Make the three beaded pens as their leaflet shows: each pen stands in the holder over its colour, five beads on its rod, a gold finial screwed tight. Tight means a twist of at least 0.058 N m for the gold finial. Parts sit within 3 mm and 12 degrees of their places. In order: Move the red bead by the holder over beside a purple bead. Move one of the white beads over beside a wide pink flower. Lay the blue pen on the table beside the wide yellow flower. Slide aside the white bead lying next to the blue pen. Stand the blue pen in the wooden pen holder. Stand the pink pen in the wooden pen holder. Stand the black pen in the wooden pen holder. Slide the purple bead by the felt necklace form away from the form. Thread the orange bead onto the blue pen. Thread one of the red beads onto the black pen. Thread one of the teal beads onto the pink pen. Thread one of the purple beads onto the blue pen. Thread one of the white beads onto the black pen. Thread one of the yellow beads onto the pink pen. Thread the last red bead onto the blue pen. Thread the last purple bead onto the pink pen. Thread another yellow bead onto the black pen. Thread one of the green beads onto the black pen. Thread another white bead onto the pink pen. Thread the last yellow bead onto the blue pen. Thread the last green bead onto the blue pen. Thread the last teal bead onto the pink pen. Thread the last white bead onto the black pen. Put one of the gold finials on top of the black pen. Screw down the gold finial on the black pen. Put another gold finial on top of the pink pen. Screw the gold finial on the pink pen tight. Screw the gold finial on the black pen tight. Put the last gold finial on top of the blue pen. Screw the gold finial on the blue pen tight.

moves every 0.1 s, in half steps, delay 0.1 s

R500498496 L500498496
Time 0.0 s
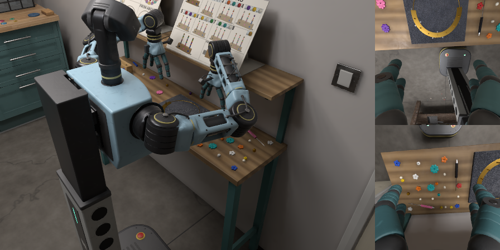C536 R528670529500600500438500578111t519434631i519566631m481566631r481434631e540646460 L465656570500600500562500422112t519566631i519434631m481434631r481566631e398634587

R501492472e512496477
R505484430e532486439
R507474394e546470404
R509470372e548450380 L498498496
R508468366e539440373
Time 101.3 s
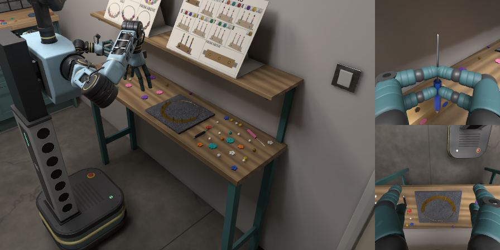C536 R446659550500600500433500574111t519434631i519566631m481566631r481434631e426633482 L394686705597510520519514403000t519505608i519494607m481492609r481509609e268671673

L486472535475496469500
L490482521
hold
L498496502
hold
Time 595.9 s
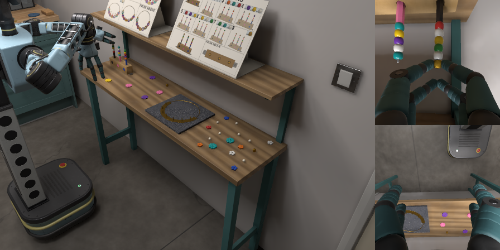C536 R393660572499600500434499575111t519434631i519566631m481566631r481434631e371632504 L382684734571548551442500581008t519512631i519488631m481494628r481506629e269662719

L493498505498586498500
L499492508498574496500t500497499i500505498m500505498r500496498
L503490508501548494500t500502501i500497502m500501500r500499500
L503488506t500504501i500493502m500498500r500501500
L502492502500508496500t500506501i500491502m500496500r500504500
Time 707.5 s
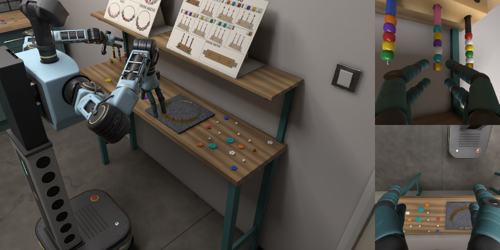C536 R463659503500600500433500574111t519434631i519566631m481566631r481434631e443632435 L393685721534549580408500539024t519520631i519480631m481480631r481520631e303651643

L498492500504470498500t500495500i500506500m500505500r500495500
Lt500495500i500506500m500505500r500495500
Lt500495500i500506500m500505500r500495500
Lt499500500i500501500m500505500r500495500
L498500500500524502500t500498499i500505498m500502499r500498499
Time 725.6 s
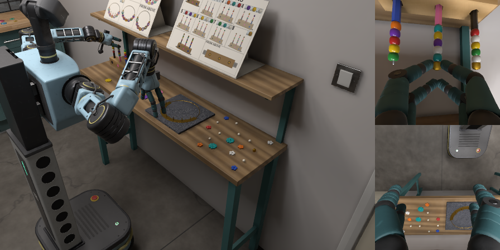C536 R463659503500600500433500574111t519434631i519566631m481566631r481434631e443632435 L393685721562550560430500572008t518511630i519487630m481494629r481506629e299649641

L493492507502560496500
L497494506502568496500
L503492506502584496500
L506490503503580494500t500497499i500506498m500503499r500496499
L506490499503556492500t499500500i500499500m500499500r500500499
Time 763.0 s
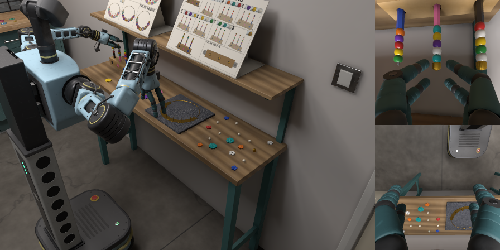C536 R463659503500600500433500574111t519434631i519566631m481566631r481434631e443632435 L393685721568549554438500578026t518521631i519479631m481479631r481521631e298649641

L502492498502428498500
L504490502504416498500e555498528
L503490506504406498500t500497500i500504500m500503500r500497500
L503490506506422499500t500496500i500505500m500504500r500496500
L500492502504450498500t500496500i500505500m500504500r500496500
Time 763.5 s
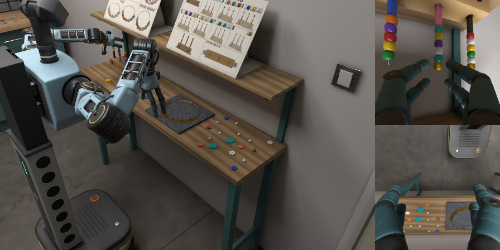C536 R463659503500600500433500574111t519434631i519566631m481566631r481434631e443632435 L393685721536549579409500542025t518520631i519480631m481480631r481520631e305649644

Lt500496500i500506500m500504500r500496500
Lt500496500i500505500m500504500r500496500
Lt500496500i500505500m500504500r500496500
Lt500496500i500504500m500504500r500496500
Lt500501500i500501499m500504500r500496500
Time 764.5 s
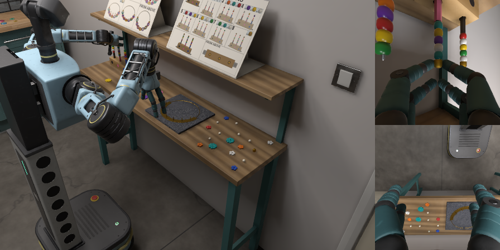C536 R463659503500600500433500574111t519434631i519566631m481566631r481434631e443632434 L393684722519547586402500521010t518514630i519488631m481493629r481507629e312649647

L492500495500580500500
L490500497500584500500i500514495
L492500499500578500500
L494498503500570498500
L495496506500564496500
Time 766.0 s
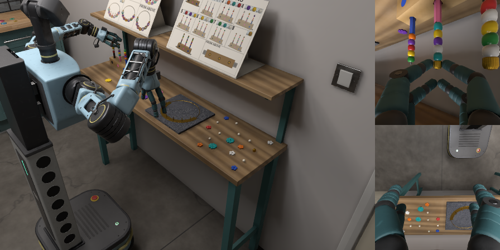C536 R463659503500600500433500574111t519434631i519566631m481566631r481434631e443632434 L394684721588547509490500599015t518516630i519485632m481491628r481509628e313652647

Lm500491502r500509502
Lt500501501i500499500m500494502r500506502
Lr500504501
hold
hold
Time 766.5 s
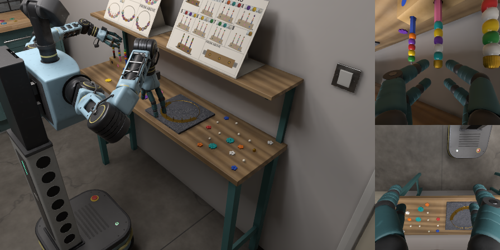C536 R463659503500600500433500574111t519434631i519566631m481566631r481434631e443632434 L394684721588547509490500599025t518521631i519479631m481480631r481520631e313652647

Lm500499500
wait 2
L496500498500466502500
L494502497500434502500
L493498493500420500500
L495494487500426496500
L501492488502438496500
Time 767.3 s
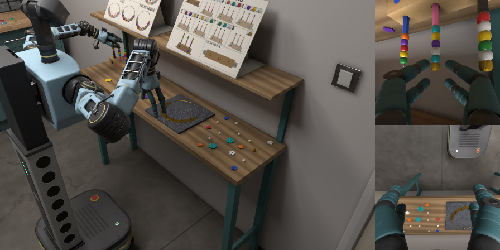C536 R463659503500600500433500574111t519434631i519566631m481566631r481434631e443632434 L393685722581549532463500593025t518520631i519479631m481479631r481521631e303650643

L507494489500444496500
L507496493500442498500
L505494494502434498500
L502492500504428496500
L504490504504416496500
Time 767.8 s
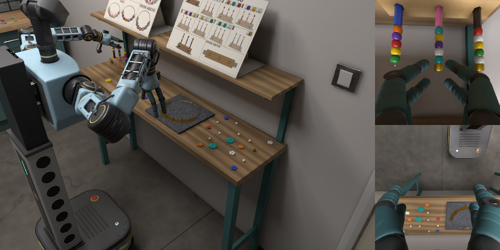C536 R463659503500600500433500574111t519434631i519566631m481566631r481434631e443632434 L393685721560550563427500569025t518520631i519479631m481479631r481521631e299648641

L503490506504406496500t500494500i500505500m500505500r500496500
L504490504504424498500
L500494500504452498500t500494500i500505500m500505500r500496500
Lt500494500i500505500m500505500r500496500
Li500505500m500505500r500496500
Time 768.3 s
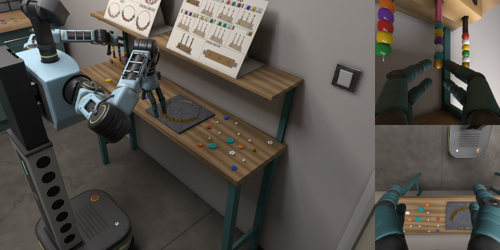C536 R464660503499600500433500574111t519434631i519566631m481566631r481434631e443632434 L394684722520547586403501522014t518514631i519484631m481484631r481517631e312649646

Li500506500m500505500r500496500
L498500500500502502500t500500499i500501499m500504500r500496500
L498500500500532502500t500497499i500504499m500501500r500499500
L494502497498564502500t500493498i500508497m500505498r500495498
L490500495498582500500t500490497i500513495m500509496r500491496
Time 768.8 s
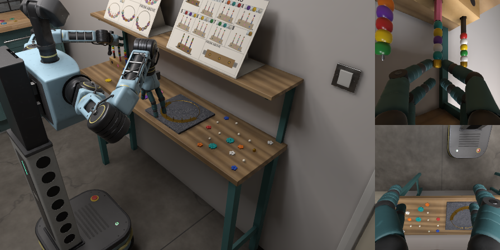C536 R464660503499600500433500574111t519434631i519566631m481566631r481434631e443632434 L394684722525547584404500529011t518512631i519485632m481489631r481512631e308649645

L488500495500584498500t500490496i500516493m500511495r500489495
L492500497500580498500m500507496r500493496
L494498501500572498500t501493497i500514494m500504498r500496498
L493494505502564496500i500513495r500497499
L493492505502560496500t501492497i500514495m500505498r500496499
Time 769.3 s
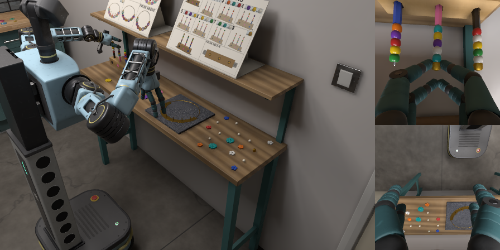C536 R463659503500600500433500574111t519434631i519566631m481566631r481434631e443632434 L393685721563549560431500572008t518510631i519486631m481495629r481507628e299648641

L493494505502562496500t500491496i500515494m500506497r500495498
L499494506500576496500
L506492505502586496500t500494497i500511495m500504498r500496498
L506490501503568492500t500498500i500504499m500501500r500499500
L504492496503540492500t500501500i500499500m500499500r500501500
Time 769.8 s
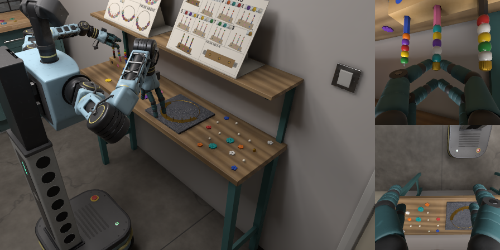C536 R463659503500600500433500574111t519434631i519566631m481566631r481434631e443632434 L393685722585549519478501598008t518510631i519486632m481495628r481507629e310652646

Lt500503500i500497500m500497500r500503500
Lt500505500i500495500m500495500r500505500
Lt500511500i500491499m500489501r500509501
Lt500508500i500495499m500489502r500509502
Li500498500m500491502r500508502
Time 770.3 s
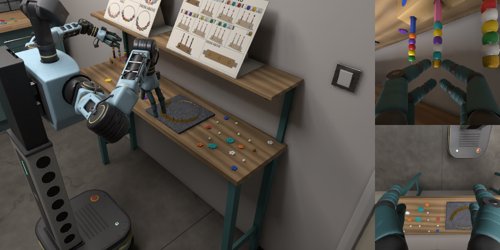C536 R463659503500600500433500574111t519434631i519566631m481566631r481434631e443632434 L394684721588547510489500599020t519516631i519481632m481489629r481512629e313652647

Li500501500
Lm500497501
hold
Lr500501500
Lm500499500
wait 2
L496498496500470502500
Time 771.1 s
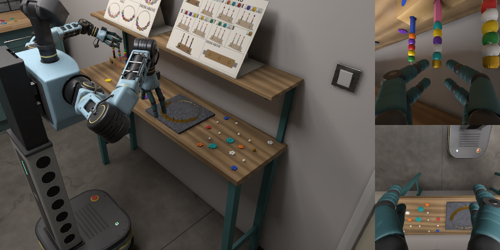C536 R463659503500600500433500574111t519434631i519566631m481566631r481434631e443632434 L394684721588547510489500599027t519521631i519479631m481480631r481520631e313652647

L495500493500438504500
L493498489500424502500
L495494487502428498500
L501492488502436496500
L505494490502442496500
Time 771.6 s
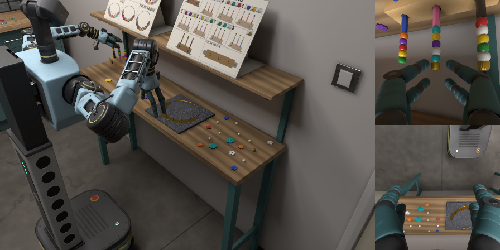C536 R463659503500600500433500574111t519434631i519566631m481566631r481434631e443632434 L392685721577550540454500589027t519521631i519479631m481479631r481521631e300649642

L507496491500438496500
L505494494502434496500
L504490498504426496500
L504490504504412496500
L505490507504406496500t500495500i500506500m500505500r500495500e587504537
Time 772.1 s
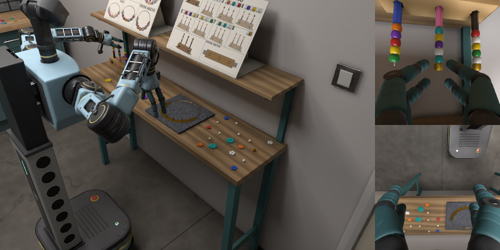C536 R463659503500600500433500574111t519434631i519566631m481566631r481434631e443632434 L393685720553549569421500561027t519521631i519479631m481479631r481521631e300648642

L504492504504426498500
Lt500495500i500506500m500505500
L496494500502480500500t500495500i500506500m500505500r500495500
Lt500495500i500506500m500505500r500495500
Lt500495500m500505500r500495500
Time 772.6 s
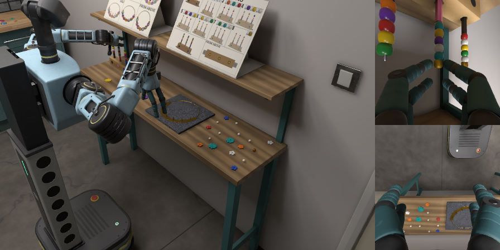C536 R463659503500600500433500574111t519434631i519566631m481566631r481434631e443632434 L393684722519547586402500522013t519515631i519486631m481485631r481515631e312649646

L498500500500504500500t500498499i500503498m500502499r500499499
L496502498500534502500t500496498i500508496m500505497r500495498
L494502495498566502500t500493497i500514494m500509496r500491496
L490500495498582500500t500492497i500515494m500510496r500490496
L490500497500584498500t500492497m500508497r500492497
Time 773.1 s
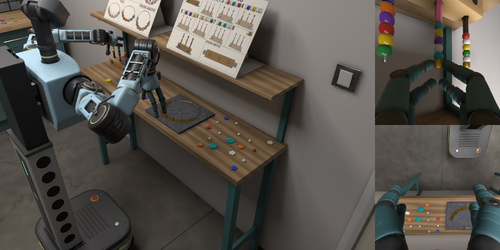C536 R464659503499600500433499574111t519434631i519566631m481566631r481434631e443632434 L394684721536548580409500541009t518513631i519488631m481493629r481507629e304649643

L492498501500578498500
L494498503502570498500
L495494506502564496500r500494497
L493494505502560496500
L495494508502562496500
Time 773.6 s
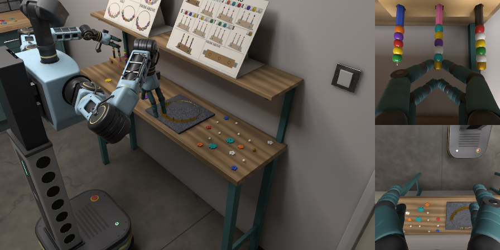C536 R463659503500600500433500574111t519434631i519566631m481566631r481434631e443632435 L393685721568549554438500578008t518513631i519489631m481494628r481506629e299648641

L499494506500574496500
L503494506500584496500t500493498i500511496m500505498r500495498
L506492501503568494500t500498499i500504498m500502499r500498499
L504492496503542492500t500501500i500499500m500499500r500501500
Lt500503500i500497500m500497500r500503500
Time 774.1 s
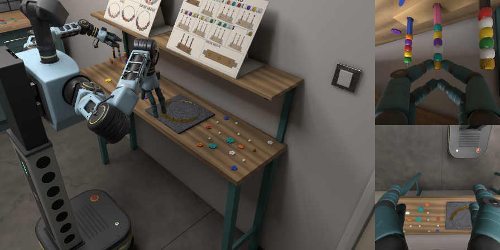C536 R463659503500600500433500574111t519434631i519566631m481566631r481434631e443632435 L394684722587548512485501599010t518513631i519488631m481494629r481507629e313652647

Lt500505500i500496500m500495500r500505500
Lt500508500i500492499m500490501r500510501
Lt500505500i500494500m500490502r500510502
Lm500491502r500508502
Lr500505501
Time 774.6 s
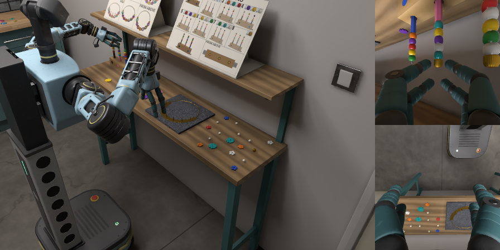C536 R463659503500600500433500574111t519434631i519566631m481566631r481434631e443632434 L394683721588547509490500599024t518520631i519481631m481485630r481515630e314652647

hold
hold
L496500498500468502500m500499500r500501500
L494502497500436504500
L493500493500420502500
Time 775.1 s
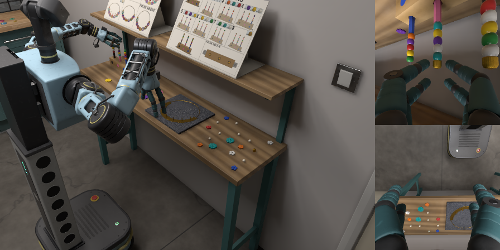C536 R463659503500600500433500574111t519434631i519566631m481566631r481434631e443632435 L394685722585549521476501597025t518521631i519480631m481480631r481520631e307651645

L495494487502426498500
L499492488502436496500
L505494488502442496500
L507496493502438496500
L505494494502432496500
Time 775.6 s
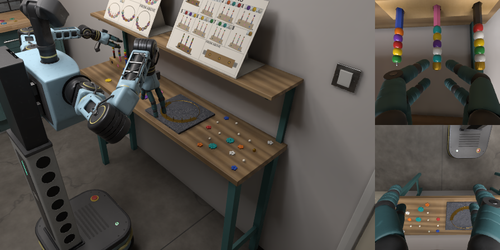C536 R463659503500600500433500574111t519434631i519566631m481566631r481434631e443632435 L393685721565550558434500575025t518521631i519479631m481479631r481520631e298648641

L504490498504426496500
L504488504504414496500
L503490506504406498500t500496500i500506500m500504500r500496500
L504490504504426498500
Lt500495500m500504500r500496500
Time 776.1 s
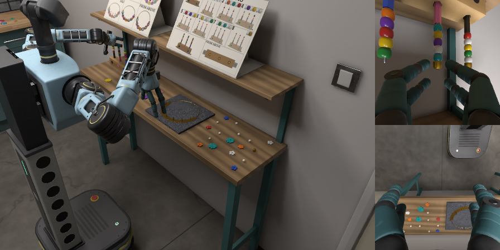C536 R463659503500600500433500574111t519434631i519566631m481566631r481434631e443632435 L393684722529548583406500533021t518519631i519482631m481481631r481519631e306649644

L496496500502480500500t500495500i500506500m500504500r500496500
Lt500496500i500506500m500504500r500496500
L496500500t500495500m500504500r500496500
L498500500500504500500t500501500i500500499m500504500r500496500
L496502498500534500500t500499500i500504499m500501500r500500501
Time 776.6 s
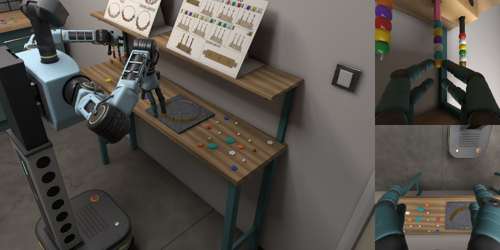C536 R463659503500600500433500574111t519434631i519566631m481566631r481434631e443632435 L393684722519547586402500521012t518514632i519486632m481487631r481513631e312650647

L494502495498566500500t500496498i500509496m500504498r500496498
L490502495498584500500t500492497i500514495m500508496r500492496
L490498495500584500500t500490496i500515494m500511495r500489495
L492498497500580498500
L494496501502572498500m500505498
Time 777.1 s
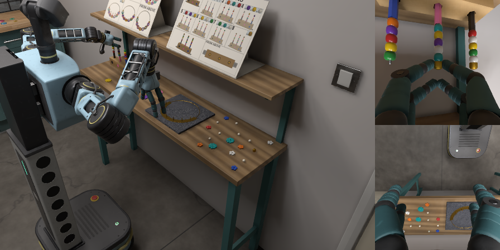C536 R463659503500600500433500574111t519434631i519566631m481566631r481434631e443632434 L393684721553549569421500561008t518513631i519489631m481494628r481506628e301649642

L493494505502564496500
L493494507502558496500
L495494508502562496500
L499494506500576496500
L504492504501584494500t500494498i500510496m500503499r500497499
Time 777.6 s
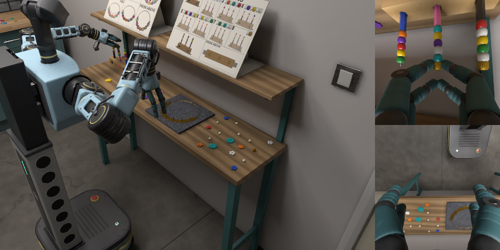C536 R463659503500600500433500574111t519434631i519566631m481566631r481434631e443632435 L393685721578550538456500590008t518512630i519488632m481494628r481506628e300649642

L506490501503566492500t500498500i500503499m500501500r500499500
L504492496503538492500t500501500i500499500m500499500r500501500
Lt500503500i500497500m500497500r500503500
Lt500506499i500494499m500494500r500506500
Lt500508500i500491499m500490501r500510501
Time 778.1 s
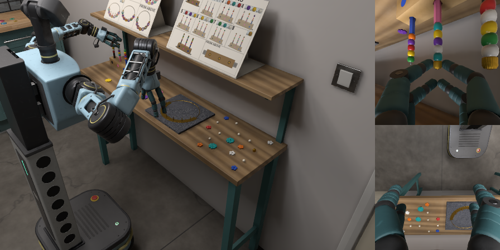C536 R463659503500600500433500574111t519434631i519566631m481566631r481434631e443632434 L394684721588547510489500599015t518516631i519485632m481491628r481509628e313653647

Lt500505500i500493499m500490502r500510502
Li500497500m500492502r500508502
hold
Lm500497501r500503501
hold
hold
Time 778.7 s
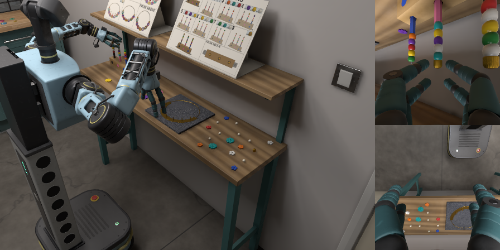C536 R463659503500600500433500574111t519434631i519566631m481566631r481434631e443632435 L394684721588547510489500599026t518521631i519479631m481480631r481520631e313653647

L498498498500496502500
L496500498500468502500
L494500497500436504500
L493498493500424500500
L497494490502428496500
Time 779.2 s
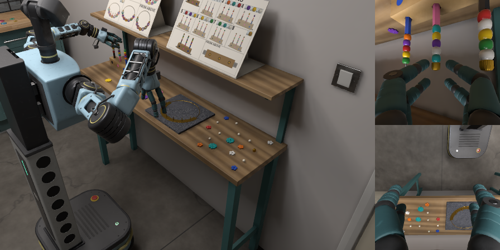C536 R463659503500600500433500574111t519434631i519566631m481566631r481434631e443632435 L393685722582550527468500595026t518521631i519479631m481480631r481520631e307651645

L501494488502438496500
L507494491502442496500
L507494493500440498500
L505494494502434498500
L502490498502426496500e530498517
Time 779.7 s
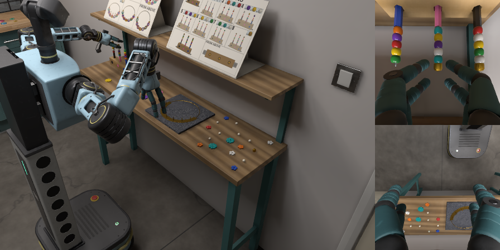C536 R463659503500600500433500574111t519434631i519566631m481566631r481434631e443632435 L393685721562550560430500572026t518521631i519479631m481479631r481521631e298648641

L502490504504414496500e561498528
L503490506504406496500t500496500i500505500m500505500r500495500
L504490504504426498500
Li500505500r500495500
Lt500496500i500506500m500505500r500495500
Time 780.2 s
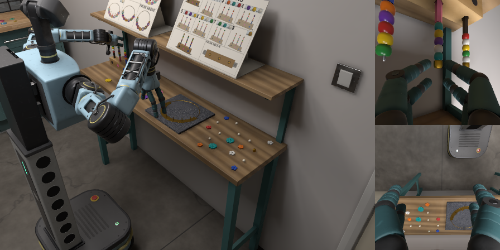C536 R464659503500600500433500574111t519434631i519566631m481566631r481434631e443632434 L393684722523548585403501526019t518517631i519483631m481483631r481517631e309648646

L494498499t500496500i500505500m500505500r500495500
Li500505500r500495500
Lt501500500i500501499m500502500r500498500
Lt500498499i500506497m500504498r500496498
Lt500494498i500511495m500508496r500492496
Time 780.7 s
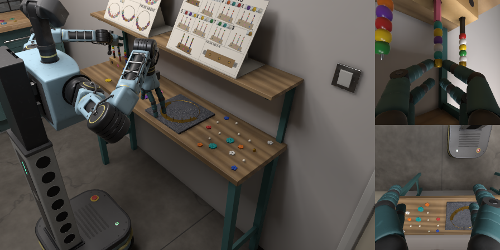C536 R463659503500600500433500574111t519434631i519566631m481566631r481434631e443632434 L393684722519548586402500521012t519515631i519487631m481489631r481511631e312649647

Lt500492497i500513495m500511495r500489495
L498500498500506500500
L496500498500534500500t500492497i500513495
L494500495500566500500
L492500497500582500500
